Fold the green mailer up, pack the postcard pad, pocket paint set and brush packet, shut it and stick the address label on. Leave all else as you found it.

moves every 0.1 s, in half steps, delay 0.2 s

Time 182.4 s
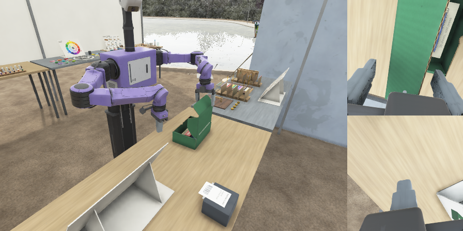C529 R484647462500600500557500418000e406585433 L552624512508600496414509550088e542575598

hold
hold
L503494500
hold
hold
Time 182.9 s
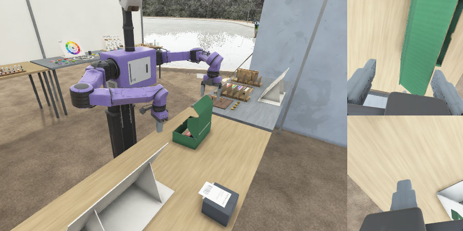C529 R484648461500600500557500418000e406585433 L557616509500600500414500551088e540570591

L497524503500500500462
L493546504
L488564510e508536512
L483568512
L483572512
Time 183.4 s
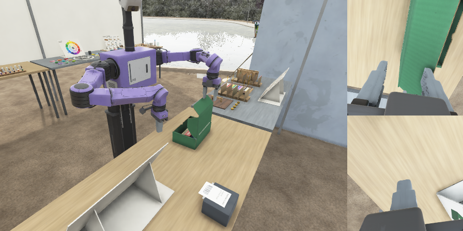C529 R484648461500600500557500418000e405585433 L556621509500600500414500551050e541572592

L486572509
L481564512
L472554518
L461544524e505522530
L456540527e505522530
